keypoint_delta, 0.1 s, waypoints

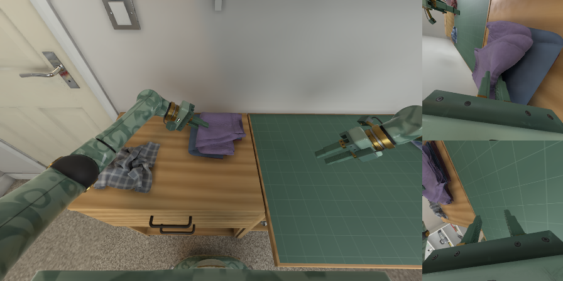R 372 437 275, -57 82 7, 81 58 -8, 50. L -27 452 429, 84 55 0, -55 84 1, 11. Base. Head 0 52. Camera 1325, 0 78 62, 100 0 0

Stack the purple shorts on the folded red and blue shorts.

R500500500500499499499500499 L488507498503495500498502501 B500501500 E500500
